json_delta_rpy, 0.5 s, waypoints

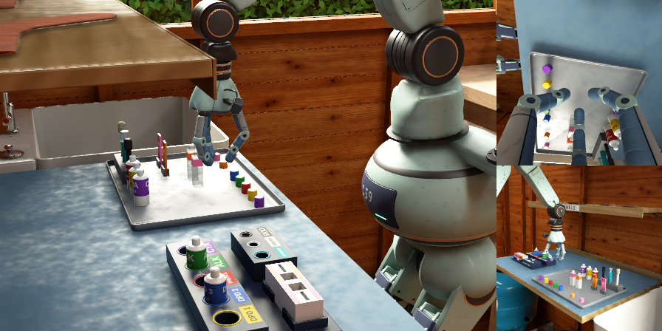R 415 11 115, 1 0 -100, 94 -33 1, 32, tips 0 -24 146, 21 12 147, -21 12 147. Base. Camera 718 1226 512, -27 -91 -32, -96 29 -1

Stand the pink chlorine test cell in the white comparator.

{"arm": {"position": {"x": 3.2, "y": -77.6, "z": 5.2}, "rotation": {"roll": -0.3, "pitch": 0.5, "yaw": -39.6}, "thumb": {"thumb_x": 0.0, "thumb_y": -0.2, "thumb_z": 0.1}, "index": {"index_x": 0.3, "index_y": 0.2, "index_z": 0.1}, "middle": {"middle_x": -0.3, "middle_y": 0.1, "middle_z": 0.1}}, "base": {"forward": -0.2, "left": -0.1, "turn_left": 0.0}}
